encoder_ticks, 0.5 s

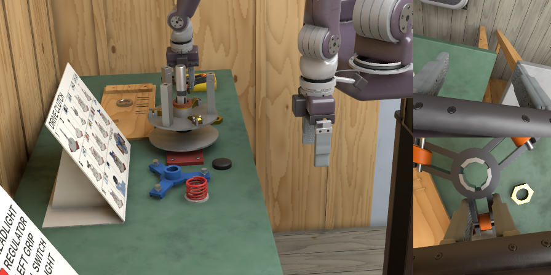R joints 30 55 28 67 -17 29 -99, 449 -447 114, -4 -14 -99, -99 11 2, 31. L joints 40 10 29 135 0 7 -40, 230 328 250, 0 0 -100, 0 100 0, 94. Torso joints 837. Base. Camera 537 1544 856, -7 -90 -42, -100 9 -3
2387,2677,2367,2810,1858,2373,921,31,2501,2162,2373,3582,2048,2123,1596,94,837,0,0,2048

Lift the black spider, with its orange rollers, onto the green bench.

2393,2896,2339,2635,1810,2360,1055,21,2502,2163,2374,3582,2045,2121,1597,94,837,0,0,2048
